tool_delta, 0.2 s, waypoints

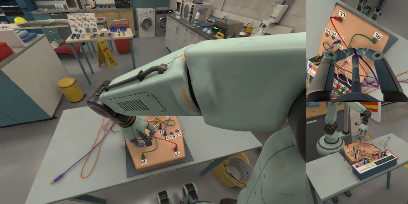R -30 440 219, 33 94 5, -93 34 -17, 10, tips 0 -18 146, 11 1 145, -11 1 145. Base. Head -13 46. Camera 587, 0 72 70, 100 0 0

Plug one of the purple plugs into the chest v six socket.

R494475500483501504490t500500500i485498493m516499492 E500500
